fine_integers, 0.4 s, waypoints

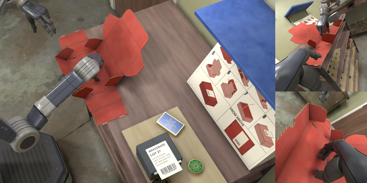R 517 -5 779, 25 -2 -97, 17 98 3, 32, tips 15 23 125, 24 71 125, 6 70 125, -10 40 66, -22 39 59. L 395 310 788, 11 -38 -92, -55 75 -37, 96, tips 15 12 123, 24 -104 125, 6 -107 125, -10 -40 66, -21 -39 59. Base. Camera 320 -788 1878, 24 48 -84, 90 -44 0
51711,-480,77935,2584,28759,105,3218,1501,2329,12467,2354,7083,12541,607,7010,12528,-1004,4017,6590,-2155,3908,5916,39543,30962,78773,9093,-29306,6254,9600,1488,1195,12278,2351,-10380,12497,616,-10669,12470,-972,-4026,6595,-2105,-3900,5930,0,0,0

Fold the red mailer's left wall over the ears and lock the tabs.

51491,-659,76510,2565,28998,-296,3627,1506,2333,12471,2587,7907,12688,610,7055,12533,-1011,4030,6556,-2129,3912,5916,40888,30298,68773,9423,-30248,8720,9600,1481,1214,12362,2410,-10699,12373,583,-10668,12571,-976,-4052,6618,-2040,-3893,5941,-34,-71,-1
